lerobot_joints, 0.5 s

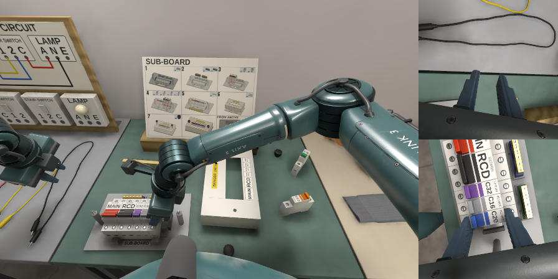R joints 86 11 -107 105 -104 54 15, 355 94 78, 4 35 -94, 99 -12 0, 46. L joints 91 71 -103 111 -113 68 -57, 474 363 124, 34 11 -93, 92 -24 30, 27. Torso joints 456. Base. Head -7 43. Camera 109 -12 539, 73 -9 -68, -13 -99 0
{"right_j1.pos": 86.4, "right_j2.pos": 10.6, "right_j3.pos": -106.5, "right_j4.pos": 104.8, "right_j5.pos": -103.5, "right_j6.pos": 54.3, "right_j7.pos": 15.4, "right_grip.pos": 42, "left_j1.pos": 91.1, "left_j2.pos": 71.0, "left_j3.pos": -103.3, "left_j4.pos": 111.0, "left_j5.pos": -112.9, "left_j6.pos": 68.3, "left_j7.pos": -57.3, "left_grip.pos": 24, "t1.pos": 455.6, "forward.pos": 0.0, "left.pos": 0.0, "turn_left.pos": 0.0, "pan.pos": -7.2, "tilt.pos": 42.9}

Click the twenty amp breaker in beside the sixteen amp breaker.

{"right_j1.pos": 86.5, "right_j2.pos": 10.5, "right_j3.pos": -106.4, "right_j4.pos": 104.8, "right_j5.pos": -103.1, "right_j6.pos": 54.8, "right_j7.pos": 15.4, "right_grip.pos": 53, "left_j1.pos": 91.3, "left_j2.pos": 71.1, "left_j3.pos": -103.2, "left_j4.pos": 111.1, "left_j5.pos": -112.7, "left_j6.pos": 68.6, "left_j7.pos": -57.3, "left_grip.pos": 24, "t1.pos": 454.7, "forward.pos": 0.0, "left.pos": 0.1, "turn_left.pos": 0.0, "pan.pos": -7.3, "tilt.pos": 42.9}
